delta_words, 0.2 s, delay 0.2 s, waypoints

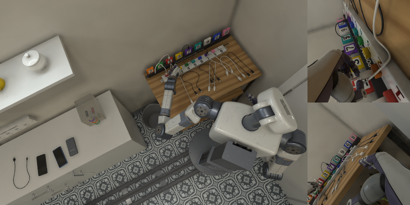R 483 1415 453, -92 -2 40, 40 -1 92, 96, tips 15 -12 123, 21 106 124, 4 106 125, -13 107 122, -28 104 102. L -34 1366 736, -40 44 80, -90 0 -44, 3, tips 17 -31 106, 19 -55 108, 6 -43 74, -10 -41 66, -21 -39 59. Base. Camera 2256, -13 94 32, 99 13 0

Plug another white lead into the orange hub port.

R left 1 up 1 tipaway 0 L left 4 down 14 near 1 tipaway 0 close 2t503479489i504516489m500500495r500500495l500500497 B500500500
